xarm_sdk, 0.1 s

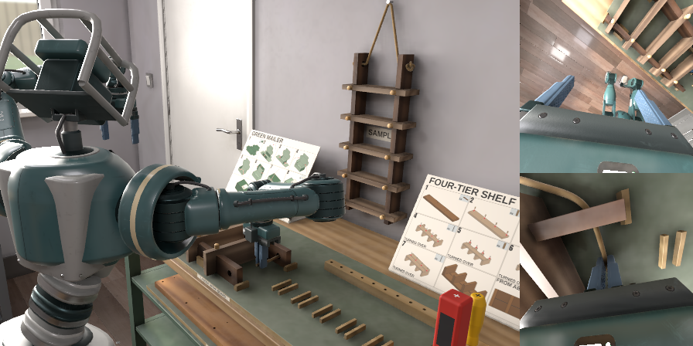R 439 -213 42, 1 0 -100, -41 -91 0, 6. L 408 254 356, 0 0 -100, 0 -100 0, 110. Base. Camera -585 -759 643, 84 45 -28, 47 -88 0
right.set_servo_cartesian([439.2, -213.4, 41.9, 179.9, -0.4, -24.0])
right.set_gripper_position(49)
left.set_servo_cartesian([407.9, 254.2, 355.9, 180.0, 0.0, 0.0])
left.set_gripper_position(850)
base.move(0.0, 0.0, 0.0)

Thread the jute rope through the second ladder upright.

right.set_servo_cartesian([405.4, -198.0, 39.8, 179.9, -0.1, -24.0])
right.set_gripper_position(2)
left.set_servo_cartesian([407.9, 254.0, 356.0, 180.0, 0.0, 0.0])
base.move(0.1, 0.2, 0.0)
